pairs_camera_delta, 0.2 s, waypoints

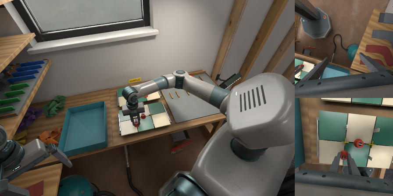R -73 164 901, 7 71 70, 98 -16 7, 26. L -340 274 467, 6 71 70, -76 49 -43, 128. Base. Camera 817, -6 -71 -70

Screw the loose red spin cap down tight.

R: position x=+0 y=+0 z=+0 rotation rx=+2.4 ry=+26.6 rz=+26.3 grip=-4 | L: position x=+0 y=+0 z=+0
